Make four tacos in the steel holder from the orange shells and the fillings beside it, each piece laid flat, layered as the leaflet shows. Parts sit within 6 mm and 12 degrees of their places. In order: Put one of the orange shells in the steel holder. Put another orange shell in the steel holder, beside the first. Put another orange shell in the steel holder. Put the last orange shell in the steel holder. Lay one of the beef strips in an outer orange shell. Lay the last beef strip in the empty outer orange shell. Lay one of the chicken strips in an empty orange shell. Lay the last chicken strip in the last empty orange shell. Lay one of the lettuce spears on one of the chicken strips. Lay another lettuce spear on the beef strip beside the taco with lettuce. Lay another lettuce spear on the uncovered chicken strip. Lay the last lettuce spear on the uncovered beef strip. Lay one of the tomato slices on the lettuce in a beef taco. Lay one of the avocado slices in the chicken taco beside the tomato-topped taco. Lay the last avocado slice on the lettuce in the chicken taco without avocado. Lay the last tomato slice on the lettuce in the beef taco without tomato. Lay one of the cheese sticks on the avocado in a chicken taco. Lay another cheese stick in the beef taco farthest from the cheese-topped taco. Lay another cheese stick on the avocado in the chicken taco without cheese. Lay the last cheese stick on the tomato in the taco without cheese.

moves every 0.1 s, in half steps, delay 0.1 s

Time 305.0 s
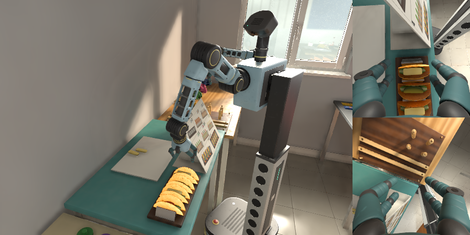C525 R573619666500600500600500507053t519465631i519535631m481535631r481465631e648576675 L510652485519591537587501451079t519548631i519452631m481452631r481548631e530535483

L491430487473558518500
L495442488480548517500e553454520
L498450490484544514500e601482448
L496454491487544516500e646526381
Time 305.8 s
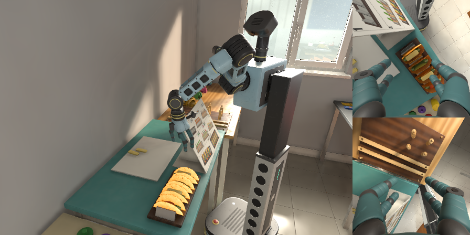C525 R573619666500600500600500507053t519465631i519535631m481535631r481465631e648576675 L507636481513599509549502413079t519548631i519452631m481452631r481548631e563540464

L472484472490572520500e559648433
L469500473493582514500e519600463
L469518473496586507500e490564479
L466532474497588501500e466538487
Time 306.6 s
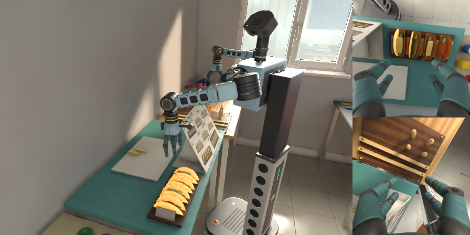C525 R573619666500600500600500507053t519465631i519535631m481535631r481465631e648576675 L496642472507600498463500407079t519548631i519452631m481452631r481548631e563563455

L460550477496590495500e443522502
L457552478496590495500
L456552480495588497500
L455552482495588497500
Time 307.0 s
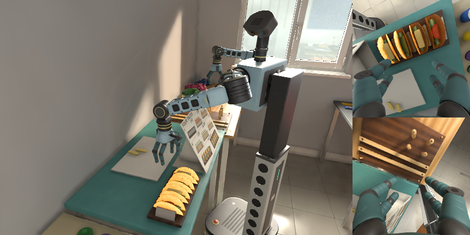C525 R573619666500600500600500507053t519465631i519535631m481535631r481465631e648576675 L489650469508599492425501434079t519548631i519452631m481452631r481548631e554566455

L452550489494588499500
L445550506492590498500e436522515
L434548536489586499500e424526522
L422546575487580498500e404532534
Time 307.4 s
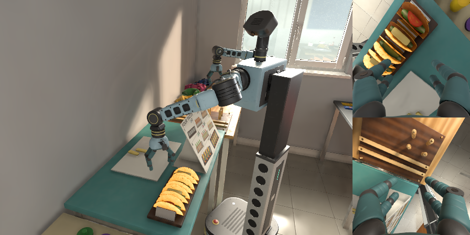C525 R573619666500600500600500507053t519465631i519535631m481535631r481465631e648576675 L481658468504599486403500476079t519548631i519452631m481452631r481548631e544569457

L414540611487570500500e391534547
L412532637487556500500e384540560
L417526651487544503500e387544572
L418520656487536503500
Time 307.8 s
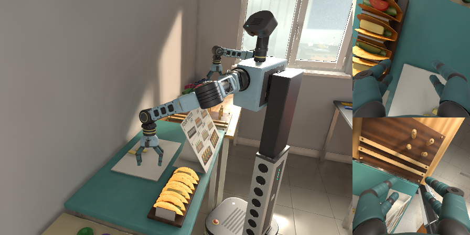C525 R573619666500600500600500507053t519465631i519535631m481535631r481465631e648576675 L467664486499598478400501509079t519548631i519452631m481452631r481548631e527575465

L419518659487532504500
L421518659487532504500
L421518659488532505500
L423518660488532505500e416546634
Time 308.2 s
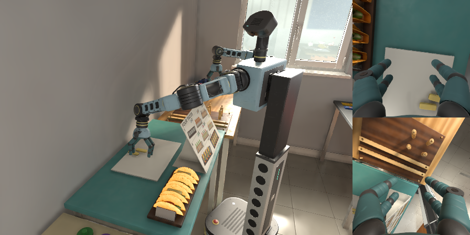C525 R573619666500600500600500507053t519465631i519535631m481535631r481465631e648576675 L453667510493596472404501526079t519548631i519452631m481452631r481548631e511583481

L425518657488530505500
L428516650489528508500
L438512630489526508500
L454510600492520507500
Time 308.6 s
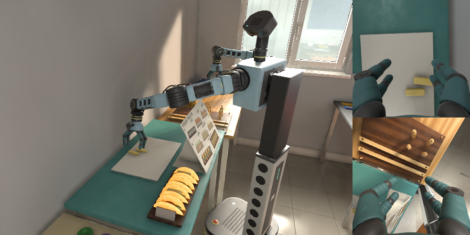C525 R573619667500600500600500507053t519465631i519535631m481535631r481465631e649576675 L441669533487594468409501541079t519548631i519452631m481452631r481548631e501589502

L473506567495514504500
L486502536
hold
hold
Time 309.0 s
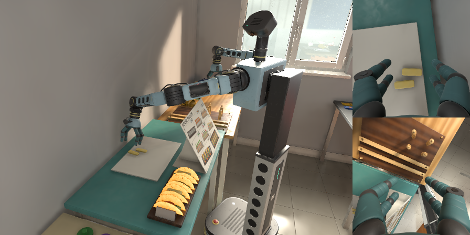C525 R573619667500600500600500507053t519465631i519535631m481535631r481465631e649576675 L437670541483593466411501546079t519548631i519452631m481452631r481548631e499591511

hold
hold
L504512500
L504528500
L504552500
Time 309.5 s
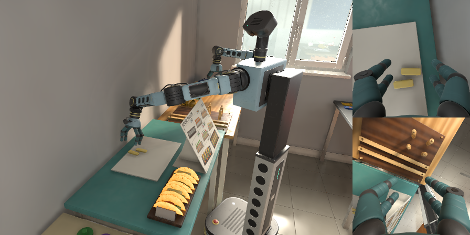C525 R573619667500600500600500507053t519465631i519535631m481535631r481465631e649576675 L437671541483593467411500546079t519548631i519452631m481452631r481548631e500592512

L502570501500502500500
L504578502
L502574501
L504560500
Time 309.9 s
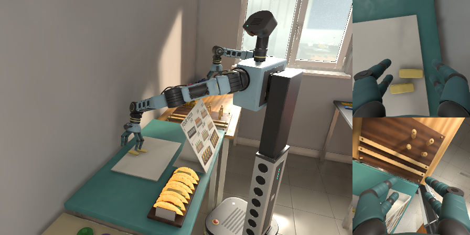C525 R573619667500600500600500507053t519465631i519535631m481535631r481465631e649576675 L437682542484593467412501547079t519548631i519452631m481452631r481548631e500597518

L503544499
hold
L503512499
hold
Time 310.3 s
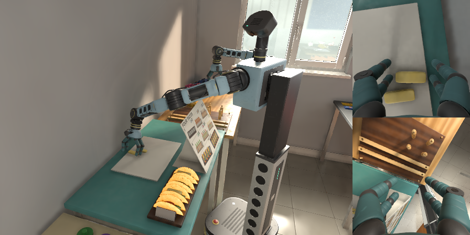C525 R573619667500600500600500507053t519465631i519535631m481535631r481465631e649576675 L437689542483593467412501547079t519548631i519452631m481452631r481548631e501601521

hold
hold
Lt500496500i500504500m500505500r500496500
L503498499
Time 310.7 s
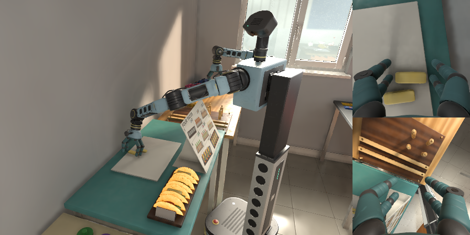C525 R573619667500600500600500507053t519465631i519535631m481535631r481465631e649576675 L437689542483593467412501547078t519547631i519453631m481452631r481548631e501601521

Lt500496500i500504500r500496500
Lt500496500i500504500m500506501r500496500
Lt500496500i500504500r500496500
Lt500498500m500505500
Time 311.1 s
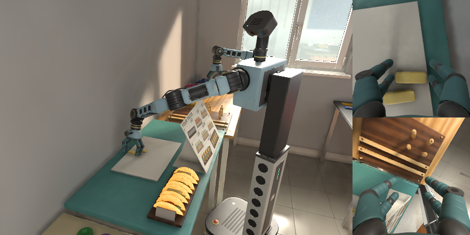C525 R573619667500600500600500507053t519465631i519535631m481535631r481465631e649576675 L437689542483593467412501547067t519541631i519458631m481456631r481542631e501601521

Lt500499500i500503500m500505500r500497500
Lt500498500i500503500m500505500r500497500
Li500503500m500505500r500497500
Lt500500499i500499500m500502500r500499500
L504500497t500496500i500503500m500501500r500501500
L511500488499494502500t500498500i500504500m500504500r500496500
L520500474499488502500
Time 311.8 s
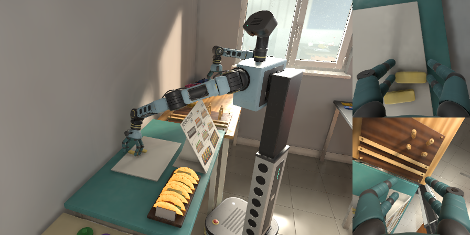C525 R573619667500600500600500507053t519465631i519535631m481535631r481465631e649576675 L437689542483593467412501547060t519538631i519462631m481458631r481542631e501600520

L533500454499480502500t500499500i500503500m500505500r500495500
L542500440500474500500m500504500
L548500428500470500500
L550500424500468500500
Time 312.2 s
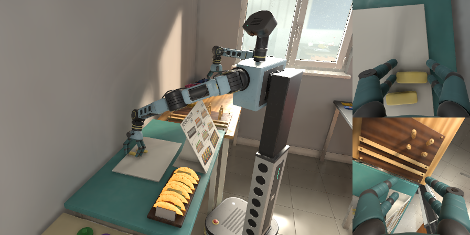C525 R573619667500600499600500507053t519465631i519535631m481535631r481465631e649576675 L441689536486593465407500538056t519537631i519465631m481460631r481543631e501598512

L550500424500468500500
L551500427500468500500
L550500429500470500500
L548500432499470497500
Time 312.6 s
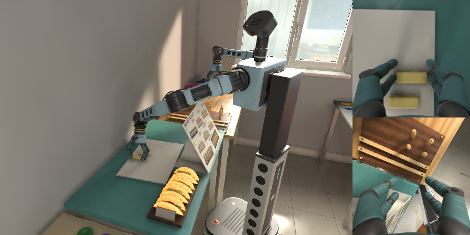C525 R573619666500600500600500507053t519465631i519535631m481535631r481465631e649576675 L449688524492593464402500522055t519537631i519465631m481460631r481542631e503596501

L548500432499470497500
L547500434499470497500
L546500436500470500500
L544500435500470500500
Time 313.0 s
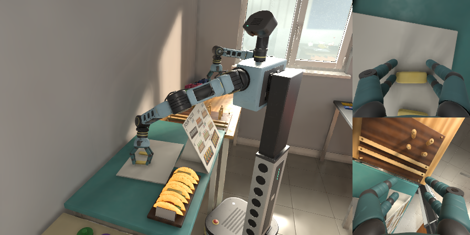C525 R573619667500600500600500507053t519465631i519535631m481535631r481465631e649576675 L456688514498593463400500506055t519537631i519465631m481460631r481542631e505593493

L543500437500472500500
L543500439499472497500
L542500440499472497500
L541500442498474499500
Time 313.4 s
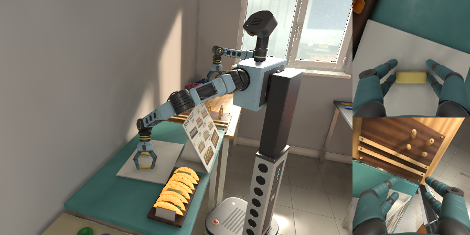C525 R573619666500600500600500507053t519465631i519535631m481535631r481465631e649576675 L462688505503593463400500491055t519537631i519465631m481460631r481542631e508590487

L541500442500474500500
L542500443500474500500
L540500444501474498500
L540500444499474497500
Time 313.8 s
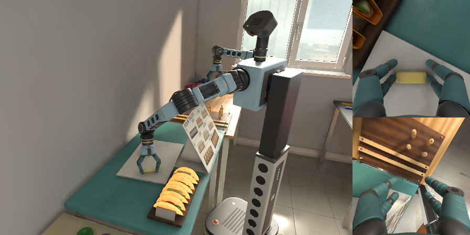C525 R573619667500600500600500507053t519465631i519535631m481535631r481465631e648576675 L468688496508593464403500477055t519537631i519465631m481460631r481542631e511587481

L538500448498476499500
L537500449498476499500
L535500453500478500500
L530500459501482498500
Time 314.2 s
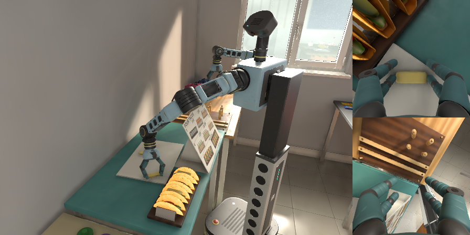C525 R573619667500600500600500507053t519465631i519535631m481535631r481465631e648576675 L474688488513593465407500464055t519537631i519465631m481459631r481542631e514584477

L521500472501488498500
hold
hold
hold
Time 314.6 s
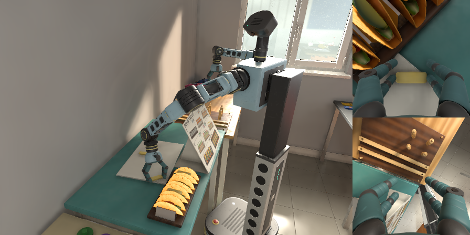C525 R573619666500600500600500507053t519465631i519535631m481535631r481465631e648576675 L477689484516593466409501458055t519537631i519465631m481459631r481541631e515583476

hold
L503502499
L503506499
L503508499
L503510499
hold
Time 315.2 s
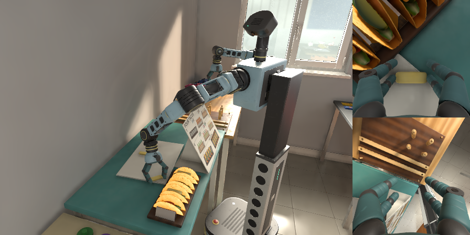C525 R573619667500600500600500507053t519465631i519535631m481535631r481465631e648576675 L477689484516593467409501458055t519537631i519465631m481459630r481541631e515583476

L502510501
hold
L502508501
L503496499
L503476499
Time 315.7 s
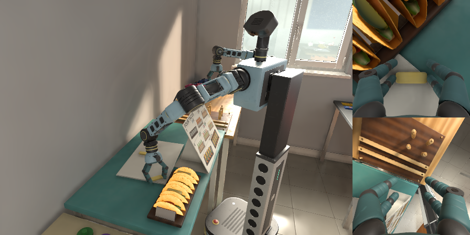C525 R573619667500600500600500507053t519465631i519535631m481535631r481465631e648576675 L477689484517593467409501458055t519537631i519465631m481460630r481542631e515583476

L501440498
L503402499
L513376491497508501500t500497499i500503499m500504500r500495499e550448451
L527372482497518501500t500499500i500499500m500502500r500498500e567448444
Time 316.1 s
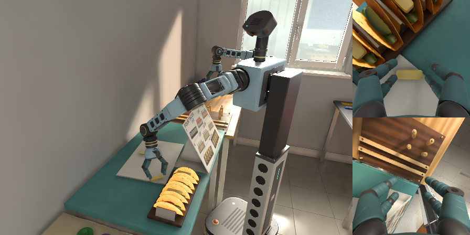C525 R573619666500600500600500507053t519465631i519535631m481535631r481465631e648576675 L477677484516593466409500459054t519536631i519466631m481463631r481537631e519577471

L552406464498540499500e578446443
L576452444496560498500
L594488431496574498500
L602504428496580498500
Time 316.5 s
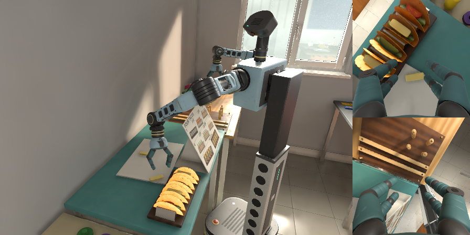C525 R573619666500600500600500507053t519465631i519535631m481535631r481465631e648576675 L486667476505592462401499484055t519536631i519465631m481464631r481536631e532568463

L602508433496580498500
L593508440496574498500
L575508455498558499500
L554506469498542499500
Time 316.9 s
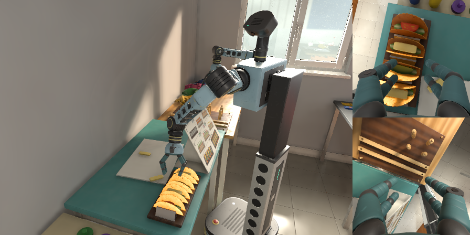C525 R573619666500600500600500507053t519465631i519535631m481535631r481465631e648576675 L500668466490591461403500524055t519536631i519464631m481464631r481536631e544558460

L531502482
hold
hold
L505500498
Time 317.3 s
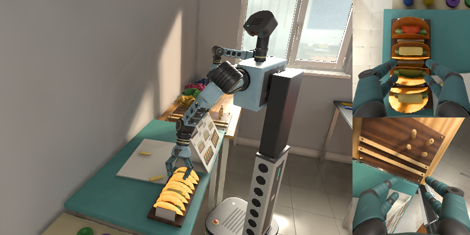C525 R573619667500600500600500507053t519465631i519535631m481535631r481465631e648576675 L503668464486591462406500534055t519536631i519464631m481464631r481536631e546555460

hold
hold
L492500507500494500500t500506500i500494500m500495500r500506500
L479500514500484500500t500512500i500488500m500488500r500512500
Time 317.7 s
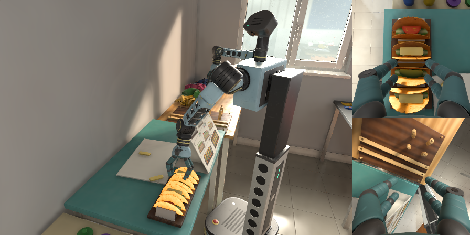C525 R573619666500600500600500507053t519465631i519535631m481535631r481465631e648576675 L503669464487591461406500534057t519537631i519463631m481463631r481537631e546555460

L457502532499464502500t500511500e462542501
L436504546497446501500
L416504563497430501500
L405504573496420500500
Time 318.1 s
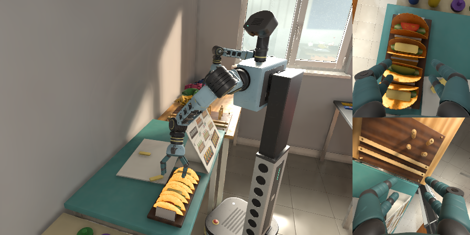C525 R573619666500600500600500507053t519465631i519535631m481535631r481465631e648576675 L495669470496591458401500510078t519548631i519453631m481452631r481547631e538563461

L403504576496418500500
L409504573496424500500
L429502560497440501500
L450500544497456501500
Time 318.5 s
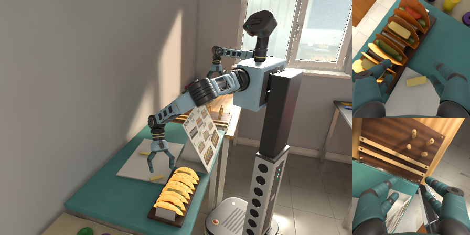C525 R573619667500600500600500507053t519465631i519535631m481535631r481465631e648576675 L481670481514590459405501469079t519548631i519453631m481452631r481547631e523574468

L473498527
L489498512500488500500
hold
hold
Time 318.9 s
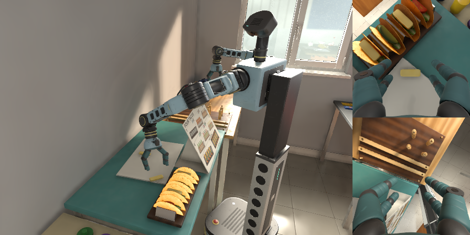C525 R573619666500600500600500507053t519465631i519535631m481535631r481465631e649576675 L477670484519590460409501459079t519548631i519453631m481452631r481547631e520577471

hold
hold
L504510500
L506526501
L510550503
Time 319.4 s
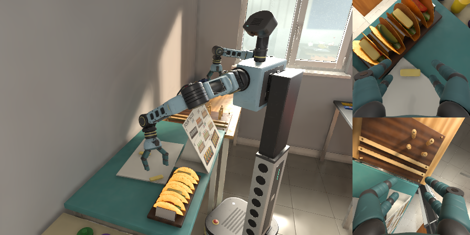C525 R573619666500600500600500507053t519465631i519535631m481535631r481465631e648576675 L477672484519590460409501459079t519548631i519453631m481452631r481547631e519578472

L510570503
L510576503
L508574502
L506558501
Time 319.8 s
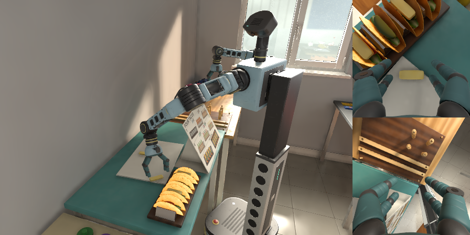C525 R573619666500600500600500507053t519465631i519535631m481535631r481465631e648576675 L478683485519590460409501459079t519548631i519453631m481452631r481547631e515582475

L504544500
L503526499
L503512499
hold
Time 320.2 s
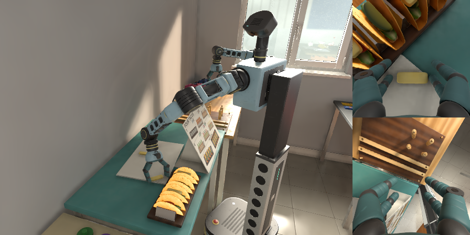C525 R573619666500600500600500507053t519465631i519535631m481535631r481465631e648576675 L478688485519590460409501459079t519548631i519453631m481452631r481547631e514585478

hold
Lt500495500i500504500m500506500r500496500
L502498501
Lt500495500i500504500r500496500
Lt500496500i500504500m500506501r500496500
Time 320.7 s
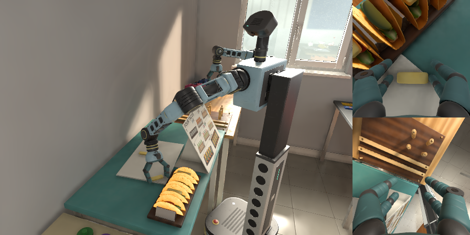C525 R573619667500600500600500507053t519465631i519535631m481535631r481465631e648576675 L478688485519590460409501459072t519544631i519455631m481455631r481545631e514585478

hold
L503498499t500498500i500503500m500505501r500496500
Lt500498500i500503500m500505500
Lt500498500i500503500m500505500r500497500
Lt500501500i500500499m500502500r500499500
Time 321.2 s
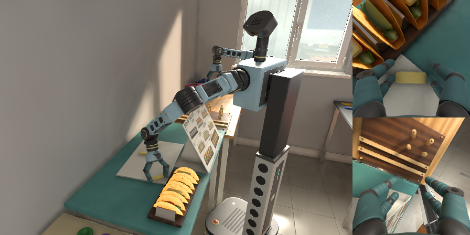C525 R573619666500600500600500507053t519465631i519535631m481535631r481465631e648576675 L478688485519590460409501459063t519540631i519460631m481458631r481542631e514585478

Lt500501500i500499500
L500500500499502502500t500497500i500504500m500500499r500500499
L496500500499506502500t500497500m500504500r500496500
L487500503499512502500r500496500
L473498504500524500500t500498500i500503500m500506500r500495500
L458498508500534500500
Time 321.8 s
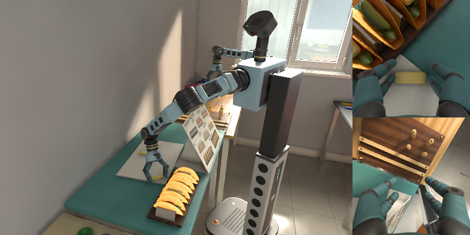C525 R573619666500600500600500507053t519465631i519535631m481535631r481465631e648576675 L477688485517590459407500462057t519537631i519464631m481458631r481541631e514585478

L445500510500544500500
L439498514501550503500
L436498515501554503500
L436498515501554503500
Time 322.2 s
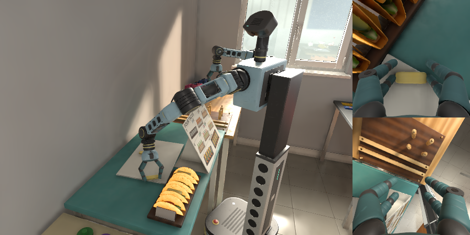C525 R573619666500600500600500507053t519465631i519535631m481535631r481465631e648576675 L469688486508590457401501483055t519536631i519465631m481459631r481541631e512587480

L436500515499554502500
L436498515499554502500
L435498514499554502500
L434498516502554501500
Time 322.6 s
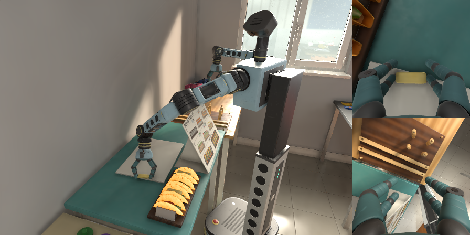C525 R573619666500600500600500507053t519465631i519535631m481535631r481465631e648576675 L458688488496590456401501511054t519536631i519465631m481459631r481541631e510589483

L434498516502554501500
L435498516502556501500e488504519
L437498517501556503500
L435498517499554502500
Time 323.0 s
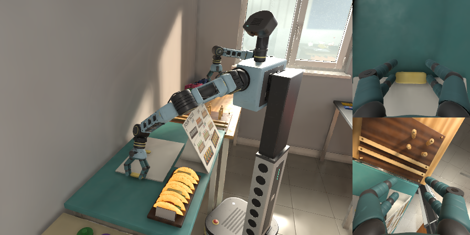C525 R573619666500600500600500507053t519465631i519535631m481535631r481465631e648576675 L448688490484590460408501539054t519536631i519465631m481459631r481540631e509590486

L437498517499554502500
L437498517499554502500t500497500i500503500m500506500r500496500
L437498517501554503500t500501500i500499500m500504500r500499500
L437498517501554503500t500501500
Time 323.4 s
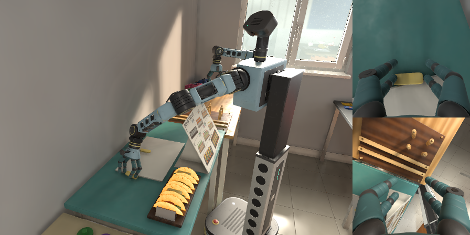C525 R573619666500600500600500507053t519465631i519535631m481535631r481465631e649576675 L437688492473590466423501563052t519535631i519466631m481463631r481534631e507591489

L440498517501552503500r500503501
L444498517501548503500m500500501r500504501
L455498513501540503500r500505501
L467498512501530503500r500506501
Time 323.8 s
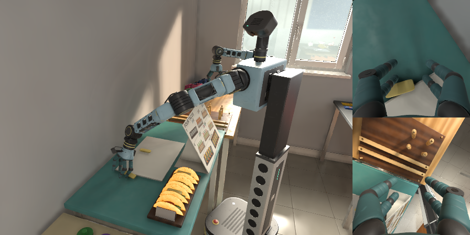C525 R573619666500600500600500507053t519465631i519535631m481535631r481465631e649576675 L428688495465590474442501582055t519536631i519465631m481464631r481532631e506593492

L480498508499518502500r500507500
Lm500500499r500507500
Lr500507500
Lr500507500
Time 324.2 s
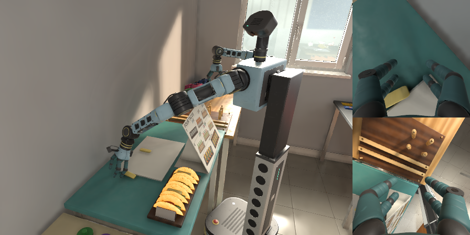C525 R573619666500600500600500507053t519465631i519535631m481535631r481465631e649576675 L424688496462590478451500587055t519536631i519464631m481464631r481534631e506594493

hold
hold
Lt500507500i500493500m500493501r500514500
Lt500512500i500487500m500488501r500521499
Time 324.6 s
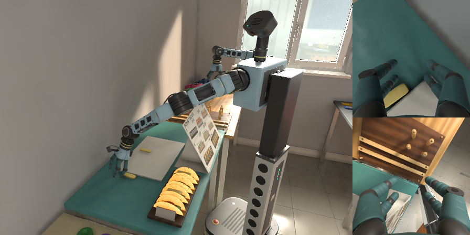C525 R573619666500600500600500507053t519465631i519535631m481535631r481465631e649576675 L424688496462590478451500587056t519536631i519464631m481464631r481536631e506594493

Li500489500m500489500r500522498
Lr500517498
Lr500511498
Lr500497500
